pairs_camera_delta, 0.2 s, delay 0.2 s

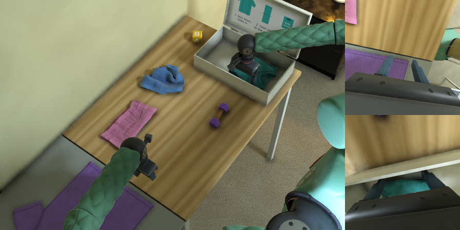R 307 -156 2090, -1 63 77, -80 -47 38, 96. L -95 211 1718, 16 46 87, 79 47 -39, 51. Base. Camera 1670, -4 -58 -81

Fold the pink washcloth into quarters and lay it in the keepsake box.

R: position x=+1 y=+13 z=+17 rotation rx=+0.1 ry=+0.0 rz=+0.0 | L: position x=+0 y=+0 z=+0 | base forward=+0 left=+0 turn_left=+0.0
